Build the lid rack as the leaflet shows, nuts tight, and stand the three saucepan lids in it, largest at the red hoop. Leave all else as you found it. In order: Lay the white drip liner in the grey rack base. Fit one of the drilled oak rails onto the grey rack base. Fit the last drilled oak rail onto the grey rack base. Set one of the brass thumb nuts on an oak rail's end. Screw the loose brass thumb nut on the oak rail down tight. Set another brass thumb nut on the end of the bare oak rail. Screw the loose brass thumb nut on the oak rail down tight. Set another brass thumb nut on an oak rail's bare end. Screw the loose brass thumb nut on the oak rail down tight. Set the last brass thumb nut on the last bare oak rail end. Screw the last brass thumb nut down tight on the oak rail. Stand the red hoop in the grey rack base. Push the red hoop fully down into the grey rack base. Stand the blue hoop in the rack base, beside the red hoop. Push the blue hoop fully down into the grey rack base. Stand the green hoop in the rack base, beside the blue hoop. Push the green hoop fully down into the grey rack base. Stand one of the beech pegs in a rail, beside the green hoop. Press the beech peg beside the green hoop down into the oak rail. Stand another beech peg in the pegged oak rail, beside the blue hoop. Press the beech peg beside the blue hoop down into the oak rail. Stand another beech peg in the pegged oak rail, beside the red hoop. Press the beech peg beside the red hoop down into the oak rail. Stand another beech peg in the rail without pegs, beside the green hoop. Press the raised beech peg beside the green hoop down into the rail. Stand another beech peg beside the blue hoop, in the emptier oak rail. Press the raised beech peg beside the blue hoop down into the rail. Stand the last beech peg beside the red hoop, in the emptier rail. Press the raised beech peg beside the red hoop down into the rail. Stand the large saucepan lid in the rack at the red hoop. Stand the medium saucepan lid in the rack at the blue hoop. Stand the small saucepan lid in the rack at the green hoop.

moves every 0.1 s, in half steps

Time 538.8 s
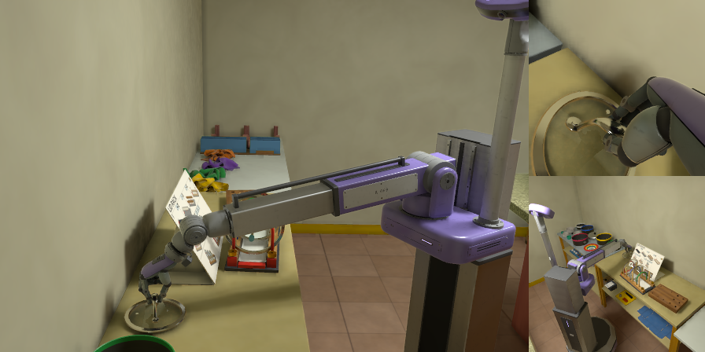C517 R425693564500600500401500489008t515537621i523560622m507559622r492530576l482531567e476639579

R514468498500492500500r500499496l502500496
R534460494500480500500r500499496l501499496
R561472487500462500500r500499496l501499496
R581484483500450500500m499495498r500499496l501499496
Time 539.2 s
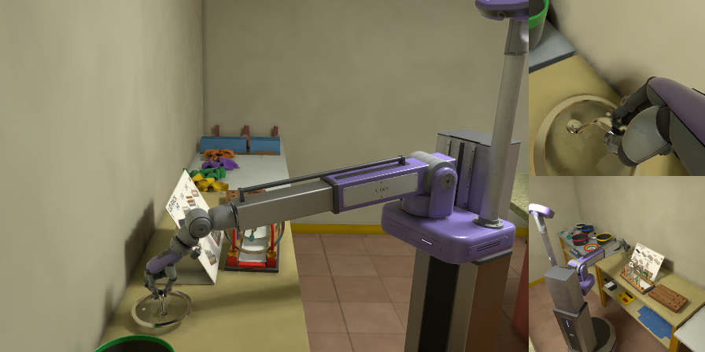C517 R431688563500600500403500476006t515538621i524560622m507557622r492529572l484530562e481634581

R588490482500446500500r500499496
R591492481500444500500t501508497i499495499r500499496l500500498
R591494481498444499500t501506498i499495499r500499496l500501498
R593494482498442499500i499495499r500500496
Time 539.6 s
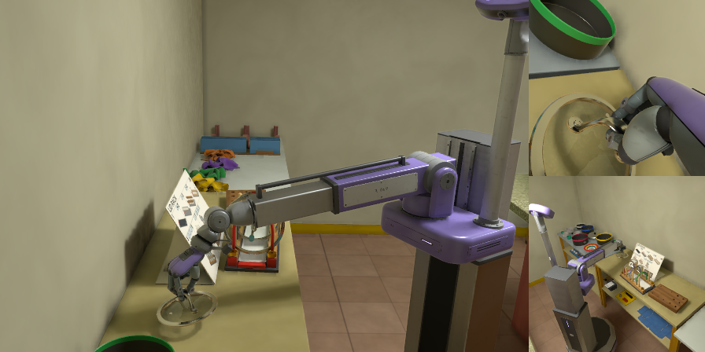C517 R449687559499600500419500442000t515542619i523557622m506554621r492528568l484530559e493633586

R591494481499442497500t501506498i499494498m500496499l500501499
R591494481501444498500r500500497
R591494481498444499500t501505499i499496499m500498500r500500497
R593494482498444499500t500504499i499498499
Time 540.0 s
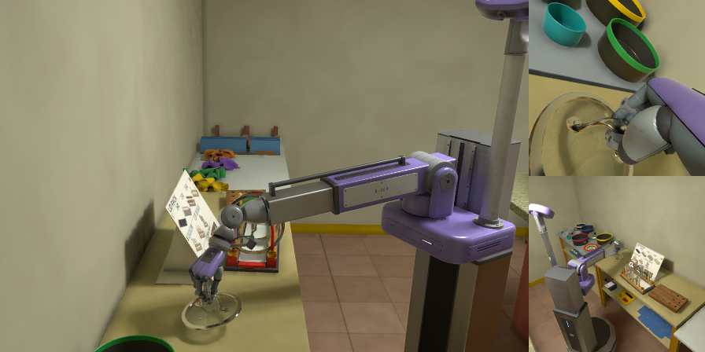C517 R467686555499600500447500415000t516541620i523556621m506553621r492528565l483531557e503633588

R591494481499444497500t500508498i499496499m500498499r500501498
R582494481501448498500t500505498i500497499m500499499
R564494486501458498500t500503499i500498499m500499500
R543496494499474497500t500501500i500499500m500500501l501500501
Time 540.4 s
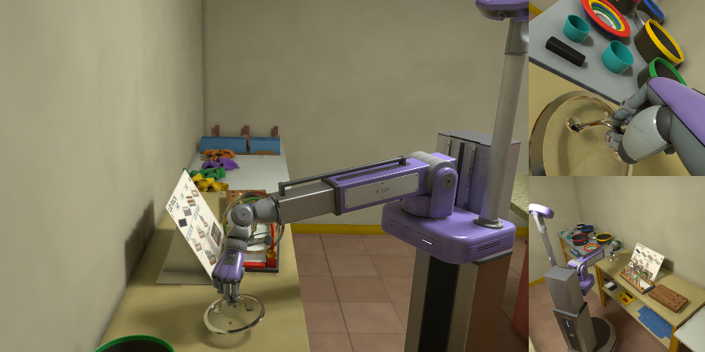C517 R482685551499600500478500402000t515541620i523556621m506554621r492529564l483531557e509632588

R521496499499488497500t500500501r499501501l501500503
Rt501504499i500498500m500498499r499501502l500500504
Rt501506498r499501500l500500502
Rt501506498m500497499r500500498
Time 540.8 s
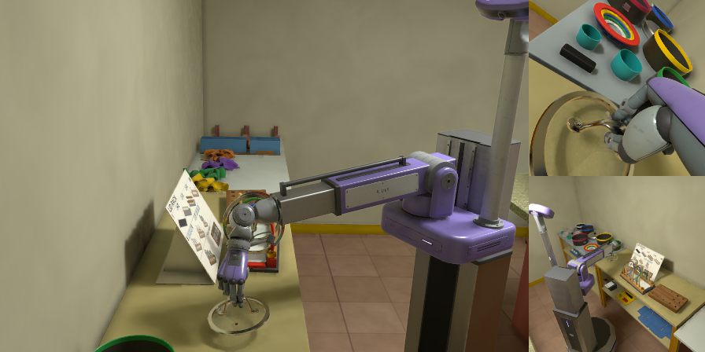C517 R485685550500600500483500401002t515539622i524557622m507555622r492529567l483531559e509632588

Rt501503499m500499500r500500499l501500501 B499500500
Ri500499500r500500501l501500503 B492501500
Rt501502500r500500503l501500505 B478503500
Rt500502500r500500504l500500506 B462506499
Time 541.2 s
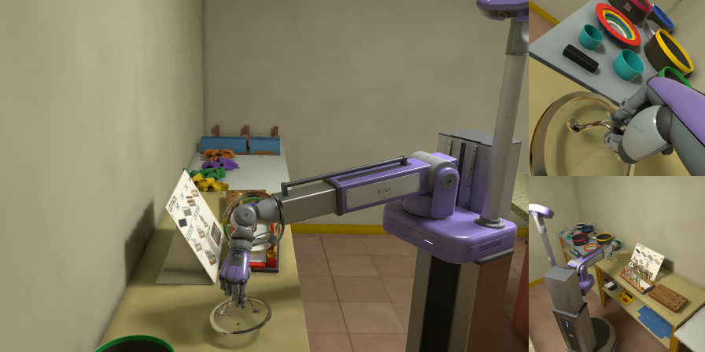C517 R488686552500600500483500401003t515538622i524557622m507555623r492529568l483531561e513632589

Ri499500500m499499500r499501504l500501505 B450508499
Rt500503499r499501503l500501505 B444509499
Rm500499500r500501502 B442509500
Rt500502499r500500502 B446509499
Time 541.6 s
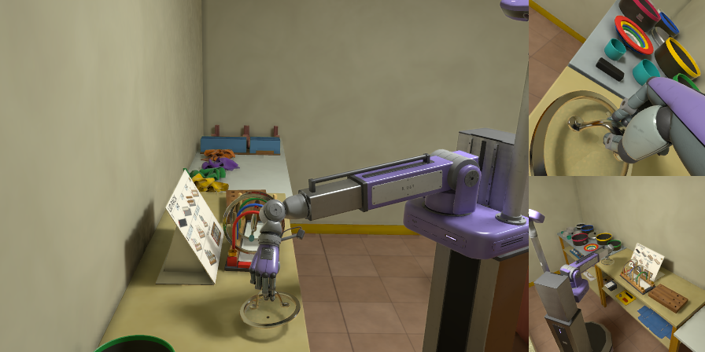C517 R506685560500600500483500401005t515537623i523558622m506555623r491530573l482531566e534632598

Rl500501502 B455507499
B467505500
Rl500500502 B483502500
Ri501500500
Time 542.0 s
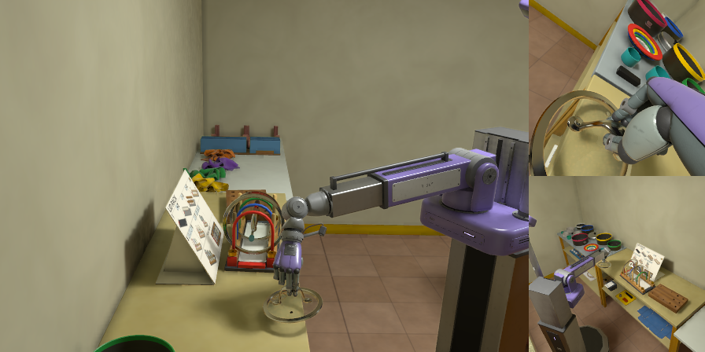C517 R523685566500600500483500401006t515536623i523558622m507556624r492530575l482532568e547632603

hold
Rr500500501
Rt501503499
hold
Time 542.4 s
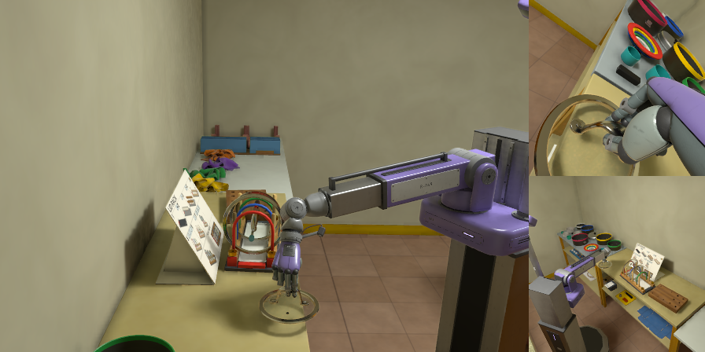C517 R522686566500600500483500401006t515536623i524558622m507556624r492530576l482531568e547632603

hold
hold
R502512505
R502530505
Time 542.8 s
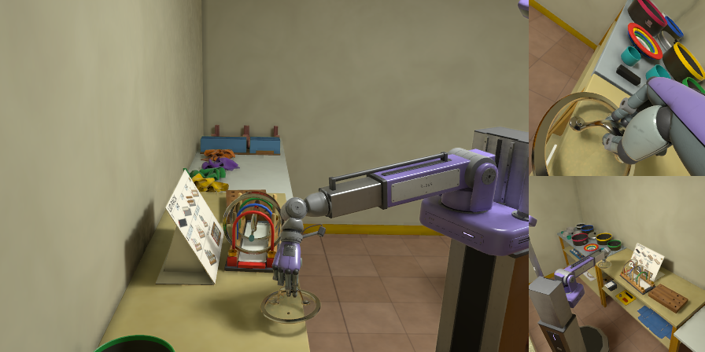C517 R522686566500600500483500401006t516536623i524559622m507556624r492530577l482531569e547633603

R502540505
R501536503
R501522503
hold
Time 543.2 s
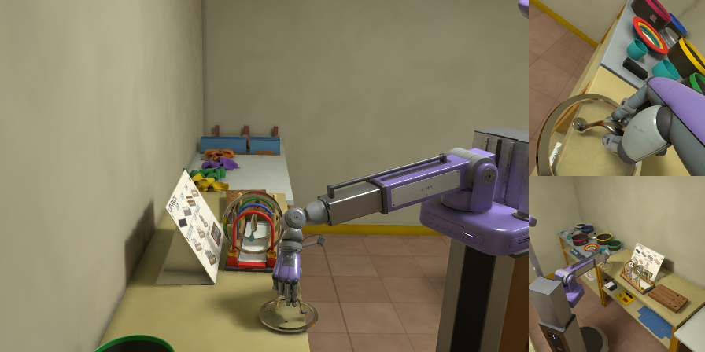C517 R522694567500600500483500401005t516537622i524559622m507555623r492530577l482531569e546639604

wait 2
R501498503t500501500
Rt501500500m500500499
Rt500499500i500501500m500501500
Rt500499500
R502498501t500498500i500502501m500502501
Rm500502500
Rt500495500i500505501m500507500
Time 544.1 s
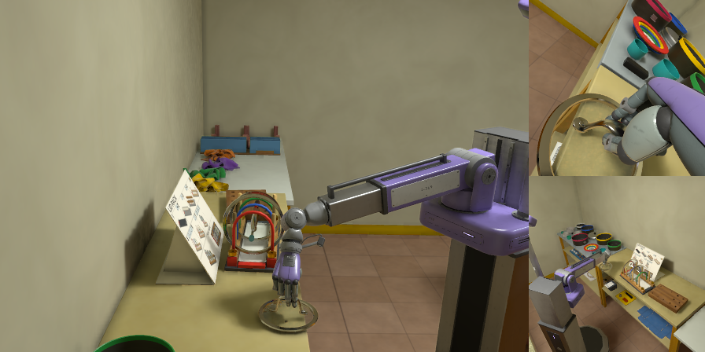C517 R522694567500600500483500401008t516535622i524560622m507557623r492530577l482531569e547639604

Rt499492500i500507501m500510500r500501501l500501501
Rt499490500i500510501m500512500l500501502
Rt499489500i500511500m500511500
Rt500493500i499506500
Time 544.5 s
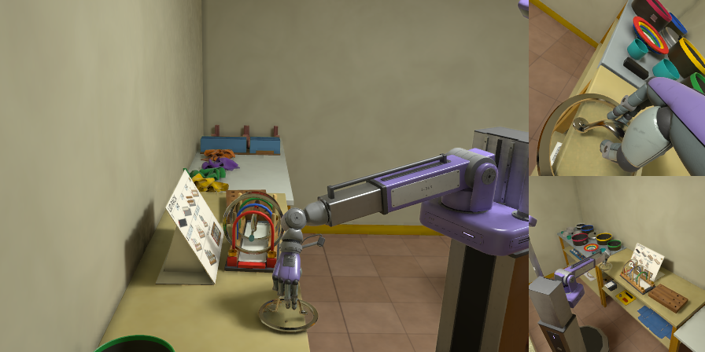C517 R522694567500600500483500401026t515527622i524569624m507568623r492531578l482532570e547639604

hold
hold
hold
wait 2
R498484504
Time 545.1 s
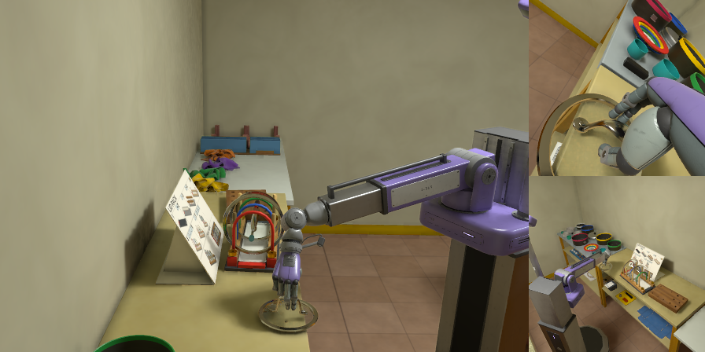C517 R522694567500600500483500401036t515522622i523573623m507573623r492531578l482532570e547639604

R494460504
R493442506499512502500
R496442505496534505500
R502456505492554507500
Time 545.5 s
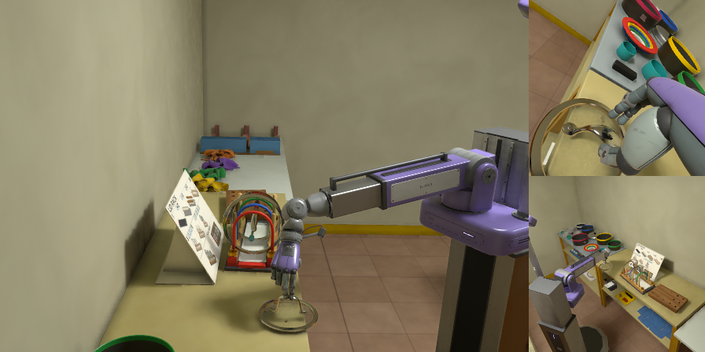C517 R521685567499600499473499404036t515522622i523573623m507573623r492532578l482532570e549632604

R507474503489570510500
R508486502488578512500
R511490501488582512500
R512492499489580515500
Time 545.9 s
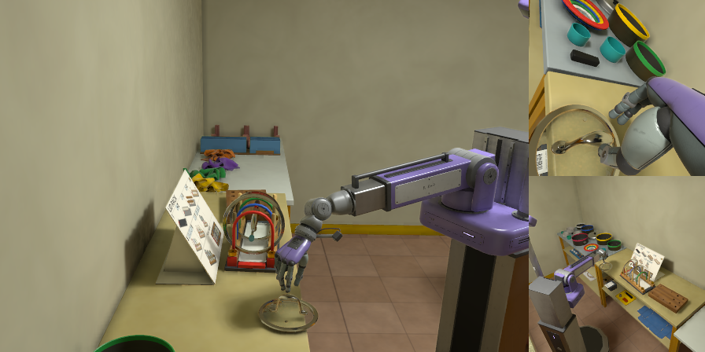C517 R522681568491599494430489429036t515522622i523573623m507573623r492532578l482532570e566631603

R514492498490576517500
R517494497491572520500
R521496497491568524500
R527500495492566532500
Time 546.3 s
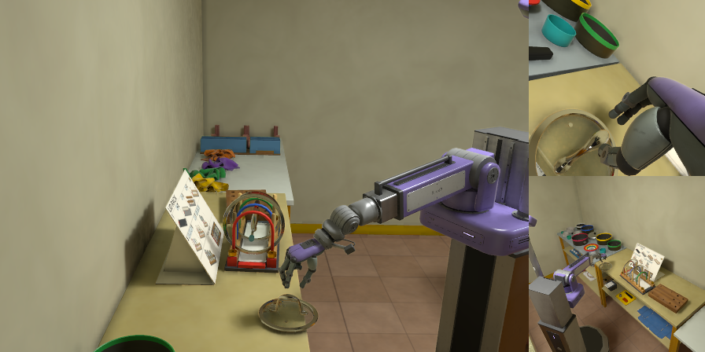C517 R524680567476597496407476472036t515522622i523573623m507573623r492532578l482532570e582634594

R535506492495564539500
R544514490496562547500
R566534487499546555500
R585556485504528562500
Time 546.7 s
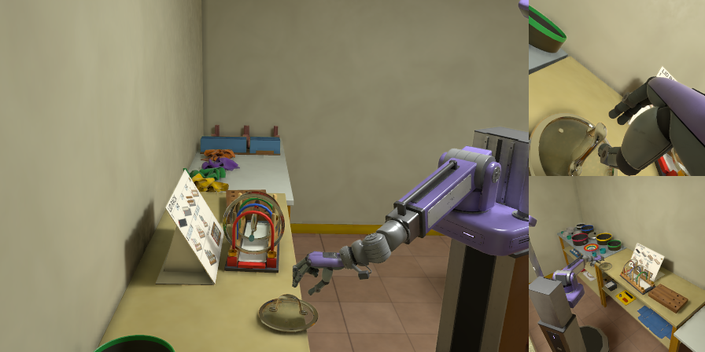C517 R532683566449586507415448510036t515522622i523573623m507573623r492532578l482532570e599647580

R594576483508512563500
R587586484509504560500
R551590491508500548500
R509586500507500537500
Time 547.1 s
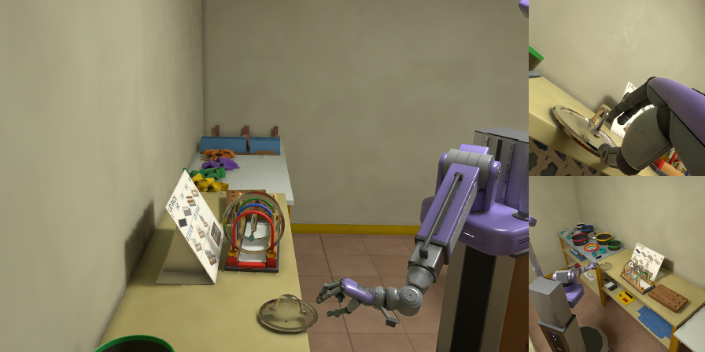C517 R546696563422561514440421511036t515522622i523573623m507573623r492532578l482532570e616677574

R471558506503500521500
R453530511502500510500
R448508511
R453500511
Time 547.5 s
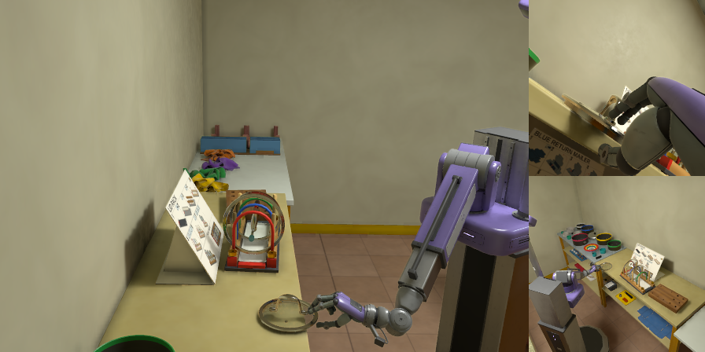C517 R539705564414550515451413509036t515522622i523573623m507573623r492532578l482532570e609690574

R470498508
R487498505
hold
hold
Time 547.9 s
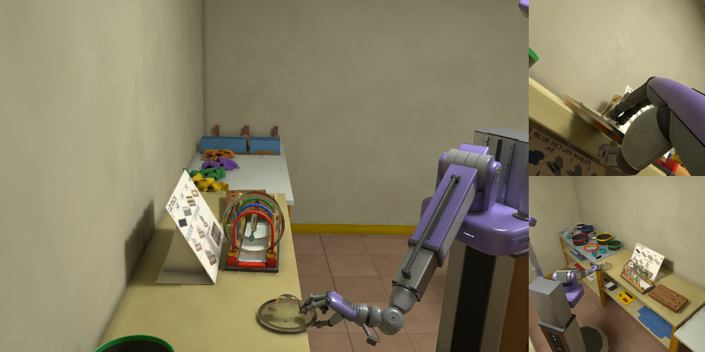C517 R535705565415550515451413509036t515522622i523573623m507573623r492532578l482532570e605689574

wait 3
R499500502
hold
hold
Rt500503500i500494500m500498500
Rt500507500i500490500m500494500
Ri500490499
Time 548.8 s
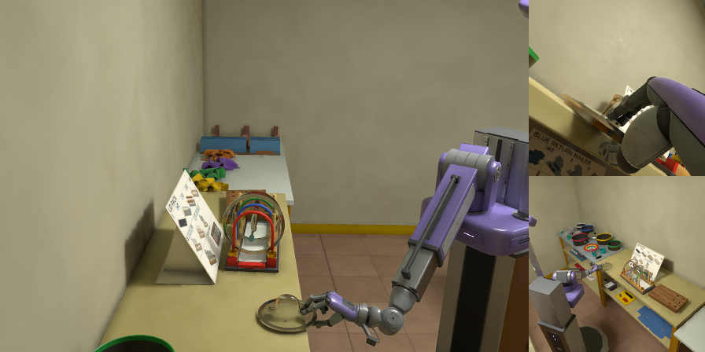C517 R535705565415550515451413509027t515526622i524567623m507569623r492532578l482532570e605690574

Rt500506500i500493499m500494500
Rt500505500i500497500m500494500
Rt500505500m500494500
Rt500505500m500500499
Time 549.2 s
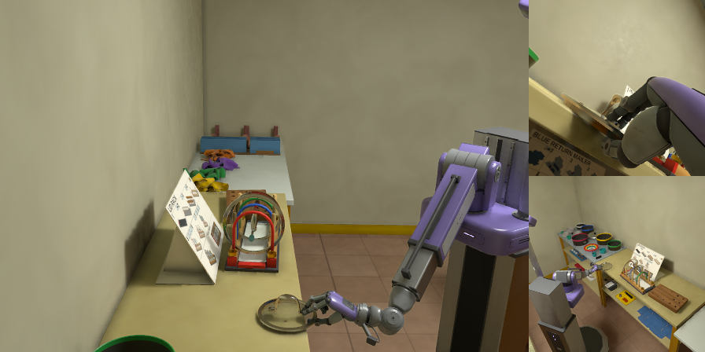C517 R535705565414550515451413509018t515532622i524565623m507565624r492532578l482532570e605690574

Rt500505500
Rt500505500
Rt500505500
Rt500505500
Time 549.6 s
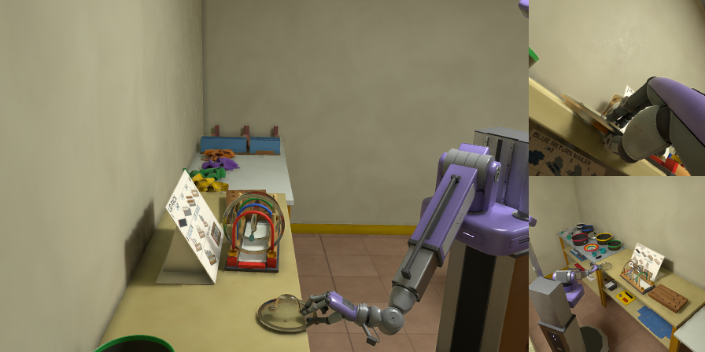C517 R535705565414550515451413509013t515538623i524565623m507566623r492532578l482532570e605690574

Rt500505499
Rt500506497i499494499m499497499
Rt501508496i499492498m499495498r500499496l501500498
R499498502t501508496i499491498m499494498l501499496
R496482503499500497500t501508497i499490498r500499496
R494462504500500496500t501509497m500495499r500499496l501499496
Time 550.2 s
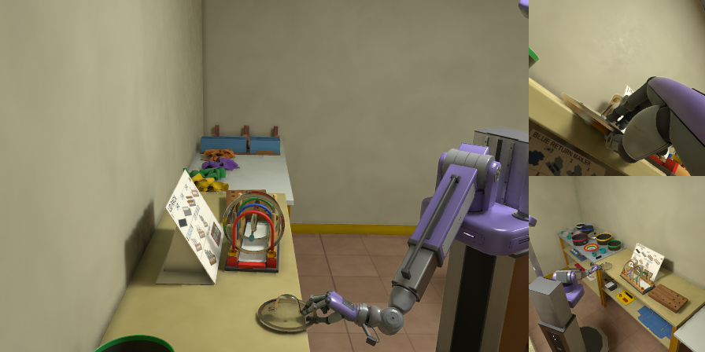C517 R535705565414550515451413509009t516540621i524564623m506564622r492531575l482531567e605689574

R489442506499500493500t501511496i499491498r500499496l501500496
R482430505499500488500t501512495i499492498r500499496
R468418507496500476500t501512495i499492498m500497499r500499496l501500497
R456412510493500463500t501512494m500497499r500499496l501500497
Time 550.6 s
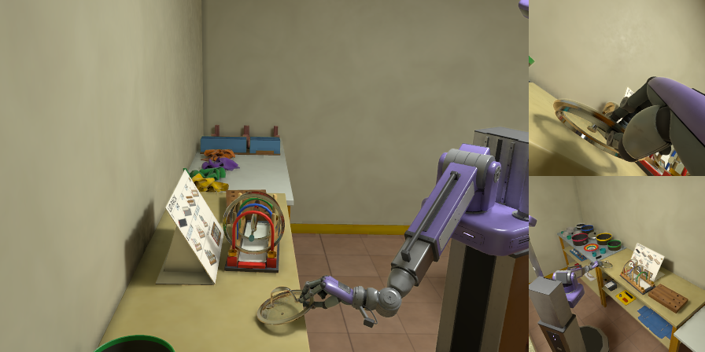C517 R531692566419557515443418510002t515543620i524560622m506560621r492529570l483531562e603673575

R443416513491500454500t501513494i498492498m500497499r500499496
R438426515491500449500t501513494i498492498m500496499r500500496l501500498
R431438514490500447500t502514494i498491498m500494498l501500498
R430448513491500445500t503515493r500500497
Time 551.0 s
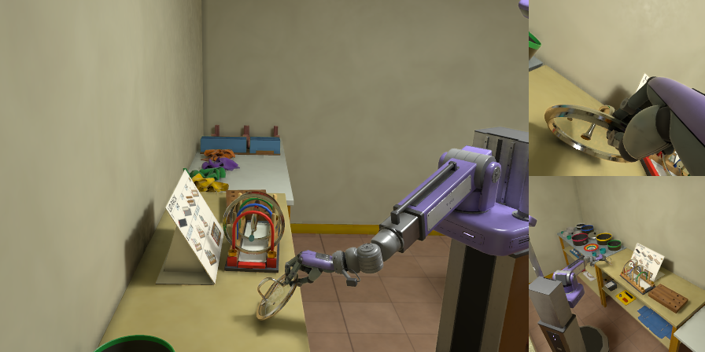C517 R520678568444582511419443514000t514544620i523558622m506560621r492529567l483531559e589646578

R427458514491500445500t503516493r500500497l500500499
R424462515490500447500i499492498r499500497l500500499
R427458514490500447500m499494498
R436450514489500448500
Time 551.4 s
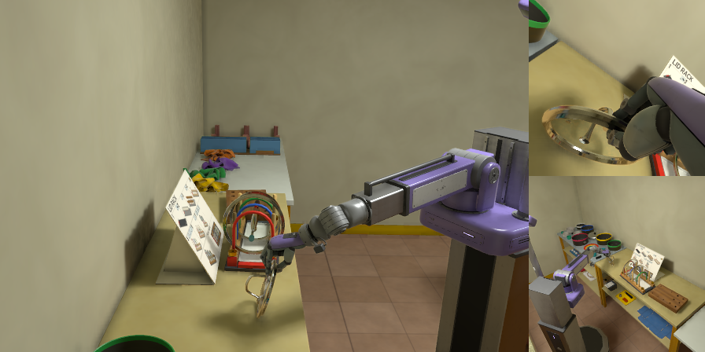C517 R506671570478597505404477518000t514544620i523558622m506560621r492529564l482531557e566626581

R459432525491502458500
R480416543495508473500t503516493i499491498m500493497
R494414568499518488500
R498422590501526498500
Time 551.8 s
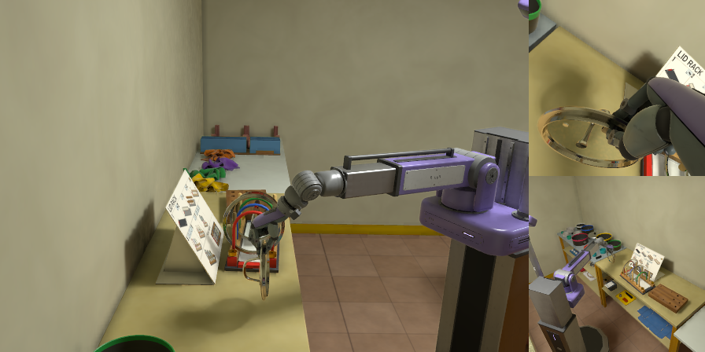C517 R501657578499600501403499523000t514544621i523557622m506560622r492529564l482531557e552608586

R499426601501530503500t503517492m500492497
R498428603503532504500
R498430603503532504500
R498430603505532504500
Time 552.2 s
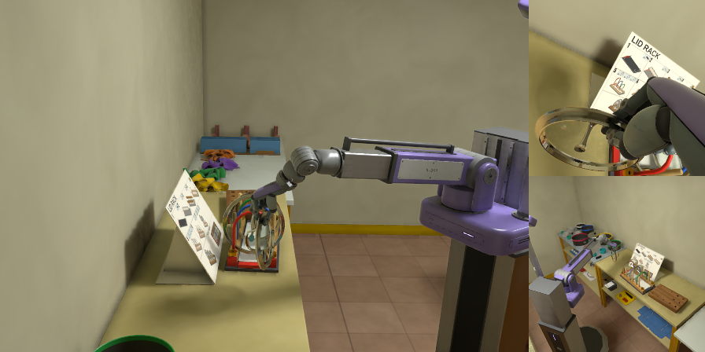C517 R500643597498600502410497543000t514544621i524557622m507559622r492529564l482531557e551597598

R497428605505532504500
R498430603503530504500
R498430603503530504500
R498430603504532502500
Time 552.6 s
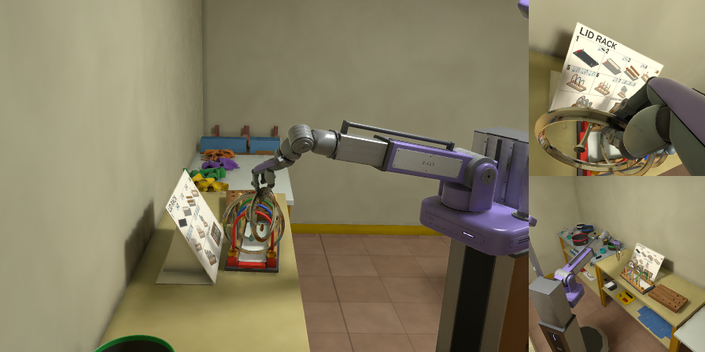C517 R500630617496600504421495561000t514544621i524557622m507559622r492529564l482531557e550587610

R498428603505532503500
R496428602505530504500
R496428602505530504500
R498430603503532504500
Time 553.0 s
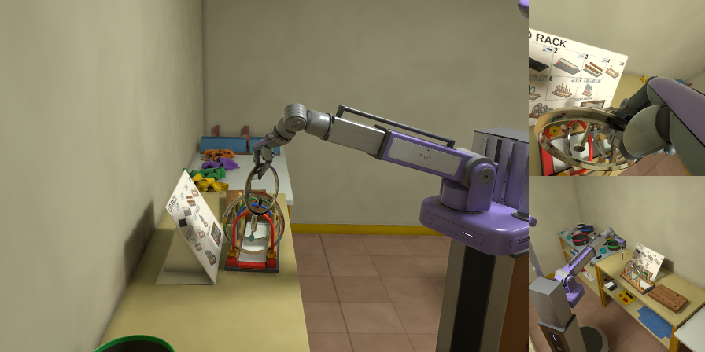C517 R499616638495600507435492576000t514544621i524557622m507559622r492529564l482531557e546576621

R499430601503532504500
R498432603503530504500t504518492m499492496
R495448608505532503500
R496468615505534503500
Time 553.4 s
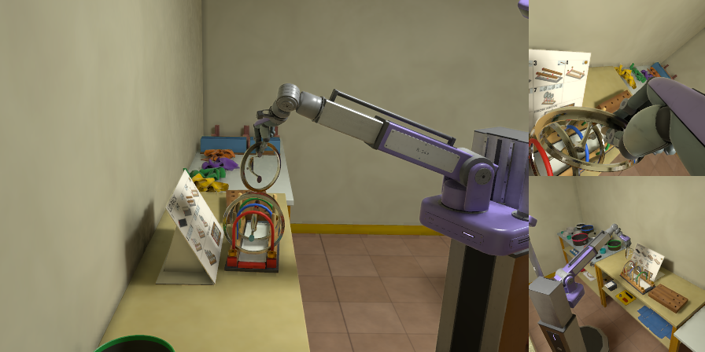C517 R498604658495599509453490588000t515544621i524557622m506559622r492529564l482531557e540566634

R497492618505536503500
R497506618505536503500
R497522618506536501500
R496530615506536501500
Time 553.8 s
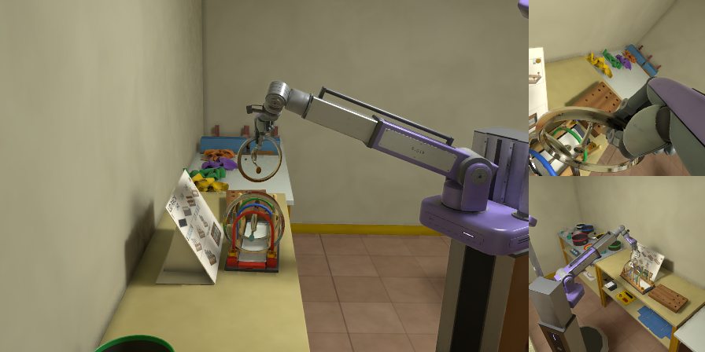C517 R497604679496599513473487595000t515544621i524557622m506559622r492529564l482531557e533567650

R496544607504532500500
R497552596504528500500
R499554581504524500500
R499546568504522502500
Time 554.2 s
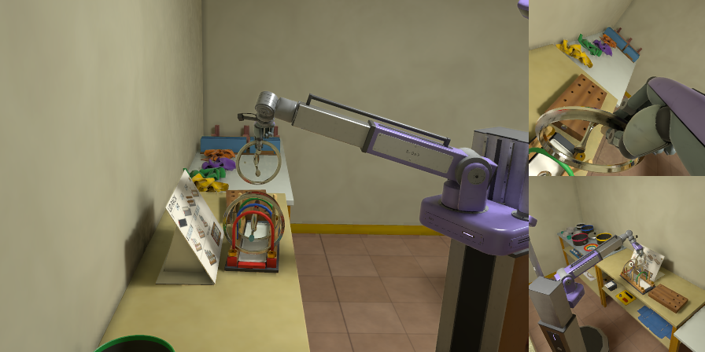C517 R496615702500599516496484599000t515544621i524557622m506559622r492529564l482531557e526576664

R500534551504516502500
R500526538503512499500
R501514521
hold
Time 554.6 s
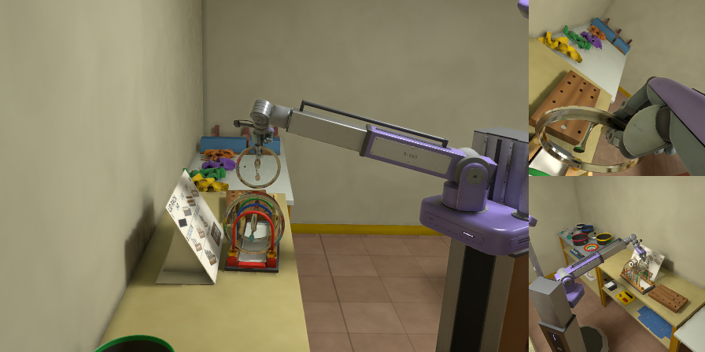C517 R496621710502598517505483598000t515544621i524557622m506559622r492529564l482531557e522582671

hold
hold
hold
hold
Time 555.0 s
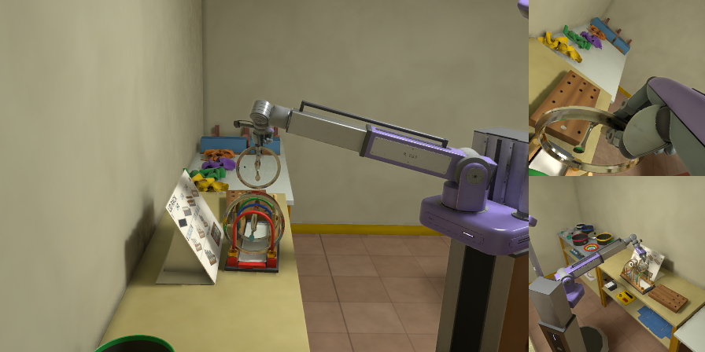C517 R496621710501598517505483598000t515544621i524557622m506559622r492529564l482531557e522582671

R504496497
hold
R504494497
hold
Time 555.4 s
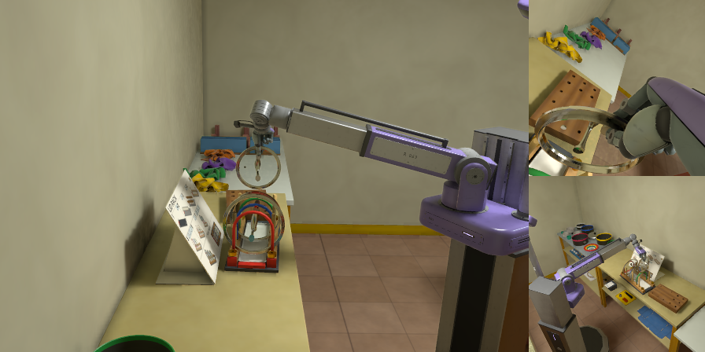C517 R496621710501598517505483598000t515544621i524557622m506559622r492529564l482531557e522582670

hold
hold
R503510499499508502500
R502522496499514502500
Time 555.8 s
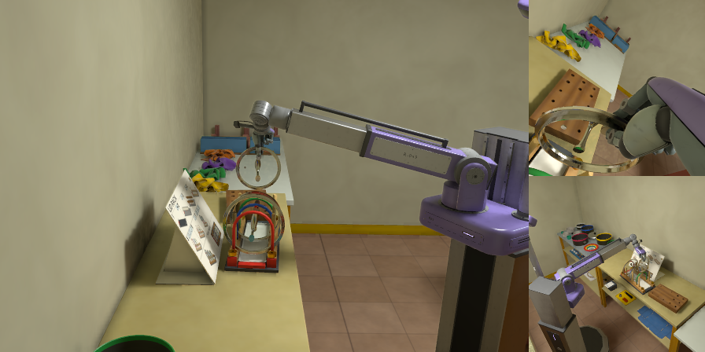C517 R496623710501599517508483598000t515544621i524557622m506559622r492529564l482531557e522582670

R501534494498516499500t504519491i498493498
R501534494498512499500
R502536492
R502538492
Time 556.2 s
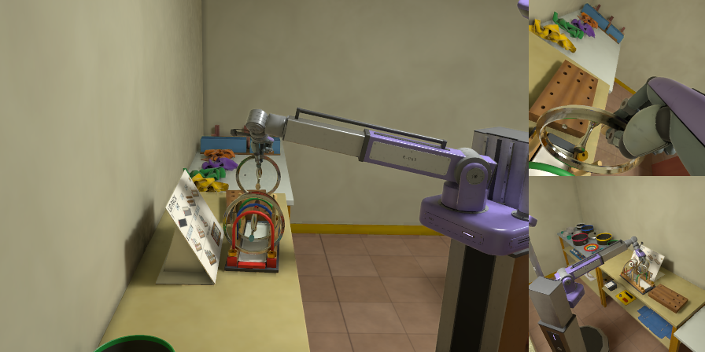C517 R496631709503599516515484598000t515544621i523557622m506559622r492529564l482531557e519589670

R502540492
R502542496
R504550502497502501500
R504558506493502501500
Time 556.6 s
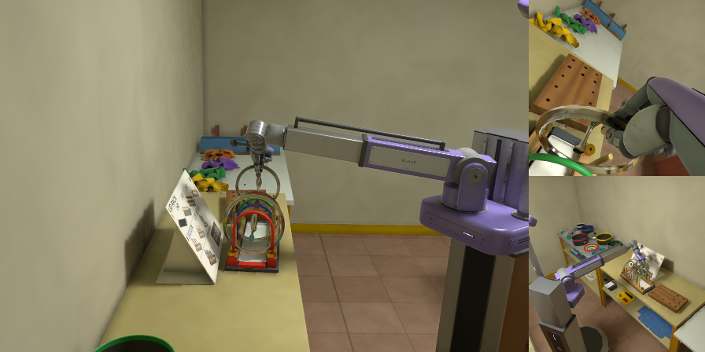C517 R496641708503599515515485598000t515544621i523557622m506559622r492529564l482531557e519597669

R503566508488500501500
R501570507488500501500
R503572508488500501500
R503568508488500501500
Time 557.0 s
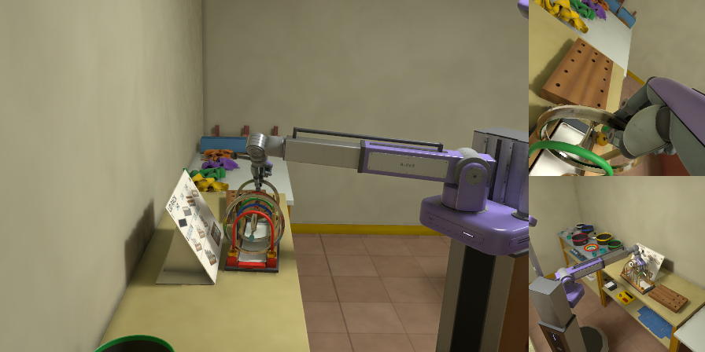C517 R496656710502600507515493599000t515544621i523557622m506559622r492529564l482531557e519607673

R504554506
R503536504496500500500
R502524501
R501518503
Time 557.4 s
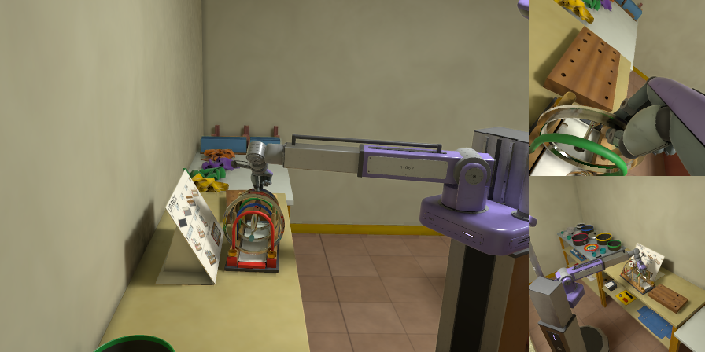C517 R496664710502600504515496599000t515544621i523557622m506559621r492529564l482531557e519614676

R502510501
hold
hold
R504502502t502509496i500496499m500496498r500500499
Rt499500500i500499500m500500501r500500501
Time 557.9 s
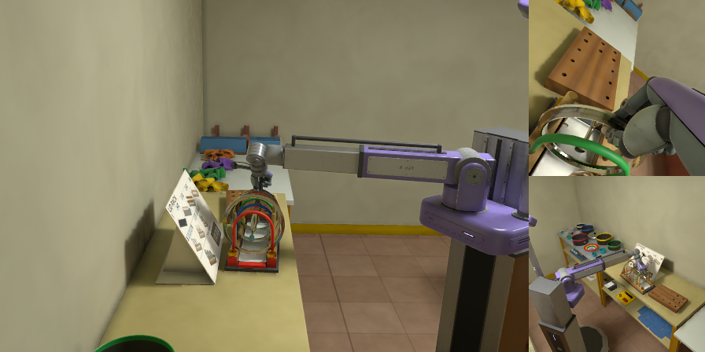C517 R496664711502600504515496599000t515544621i523557622m506559621r492529564l482531557e519615676

R505500504t500499500i500501500m500501500r499500500
R505500504r499500500
R503498504t500500499i500501500m500501499r500500499
R501496503t500500499i500501500
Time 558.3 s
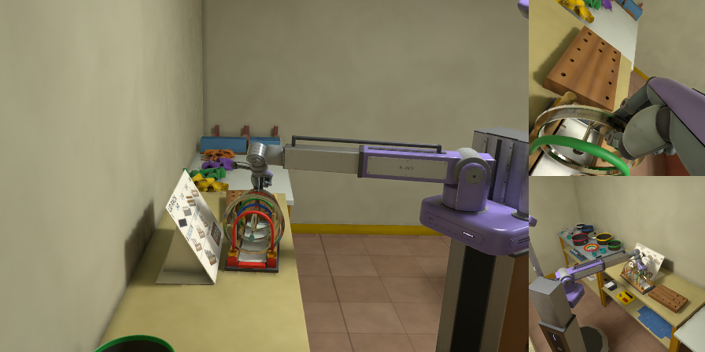C517 R496665711502600504515496599003t515542622i523559622m506560622r492529565l482531557e519616677

R502490501t500495499i500505500m500505500r500500501l500500501
R501486498t500490500i500505501m500506501r500501505l500500502
R503480495t500489500r500501506l500500508
R502476492t500494500m500502501l501500508
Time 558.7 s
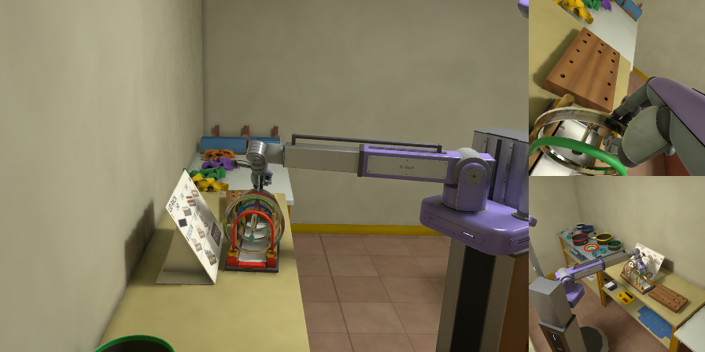C517 R496663711502600504515496599016t515533621i523564623m506566622r492529569l482531560e519614677

R502464492t500498501m500500501r500501504
R501458494m500498501r500501503l500500505
R502470496r499501503
R501486498m500498500r499501503
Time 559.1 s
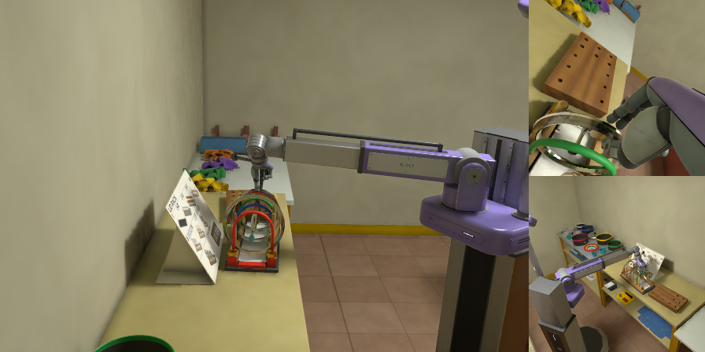C517 R496656710502600504515496599018t515531622i523564623m506565623r492530574l482530567e519608676

Rr499501503l500501502
Rl501501502
Rr500500502
R504486495t500498500i501502500m500503500l500501502
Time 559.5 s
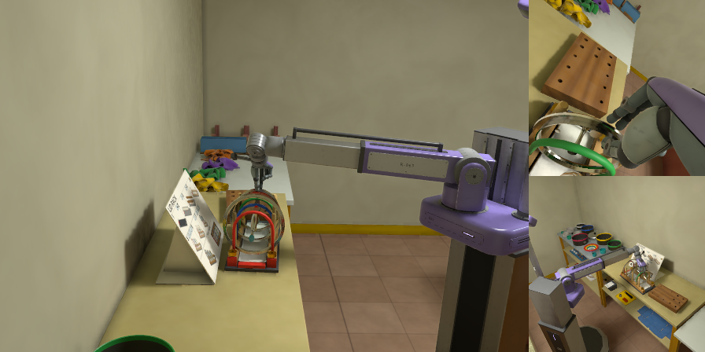C517 R496656710502600504515496599018t515531622i523564623m506564623r491531578l482531569e519608675

R507466486t500494500i501506500m500506500
R515442463t500491500i500509500m500509500
R523426438t500491500i500509500m500509500
R529416419
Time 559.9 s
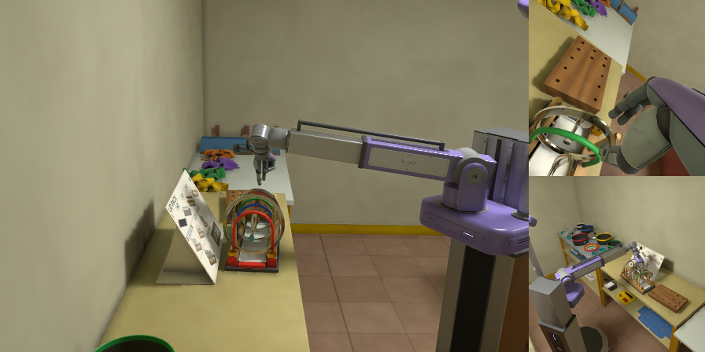C517 R499644701502600504515496599036t515522622i524573623m506574623r491531579l482532570e522600670

R532412413
R533412412
R531414415
R526424426
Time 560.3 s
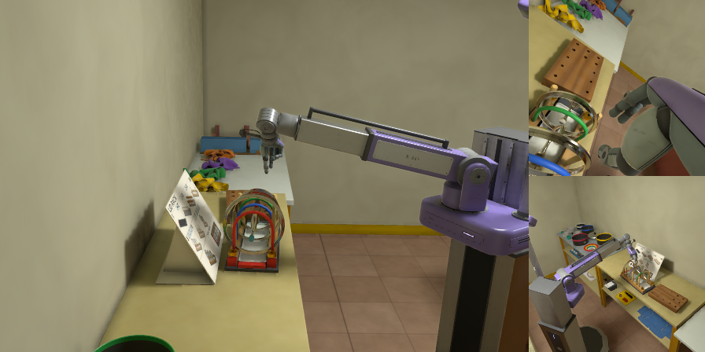C517 R505627684502600504515496599040t515521622i524575623m506575623r491531579l482532570e528585655

R520442443
R514462465
R508484484
hold
